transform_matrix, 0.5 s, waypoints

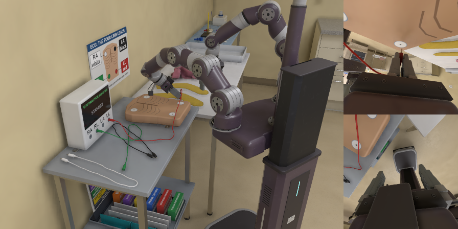R 349 33 198, 0 0 -100, 0 -100 0, 94. L 523 109 98, -25 -66 -71, 93 -36 0, 11. Base. Camera -763 977 805, 74 -48 -47, -54 -84 -1
right matrix: 1.000 0.000 -0.002 0.349 0.000 -1.000 -0.002 0.033 -0.002 0.002 -1.000 0.198; gripper: 0.094
left matrix: 0.261 0.931 -0.254 0.523 0.660 -0.364 -0.657 0.109 -0.704 0.004 -0.710 0.098; gripper: 0.011
base: 0.000 0.000 0.000

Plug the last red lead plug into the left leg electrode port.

right matrix: 1.000 0.000 -0.001 0.349 0.000 -1.000 -0.001 0.033 -0.001 0.001 -1.000 0.198
left matrix: 0.261 0.931 -0.254 0.518 0.660 -0.364 -0.657 0.111 -0.704 0.004 -0.710 0.083; gripper: 0.000
